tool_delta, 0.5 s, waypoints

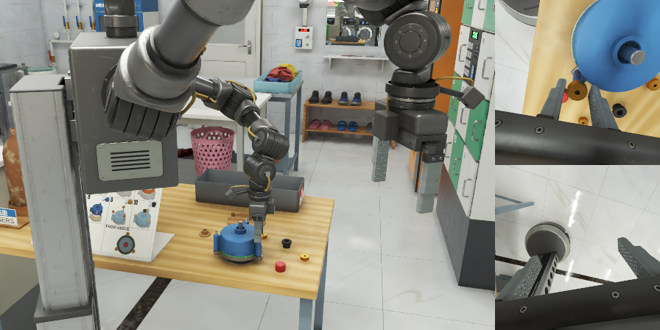R 223 259 649, 0 100 0, 26 0 -96, 110. L 38 665 1279, 0 100 0, 14 0 99, 33. Base. Camera 765, 0 33 94, 100 -1 0

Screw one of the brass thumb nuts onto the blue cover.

R500500500 L500501501500500470500 B500500500
